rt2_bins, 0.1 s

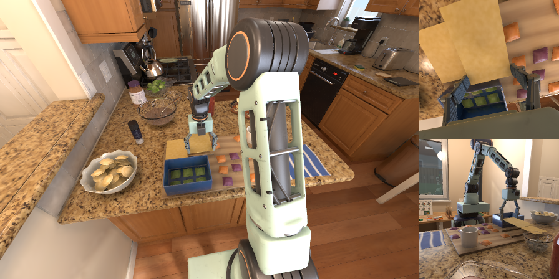R 522 77 1003, -1 1 -100, 0 -100 -1, 107. Base. Camera 2 122 1553, 72 -12 -68, -16 -99 0

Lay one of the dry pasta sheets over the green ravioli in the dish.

0 128 128 135 128 128 128 59 128 128 128
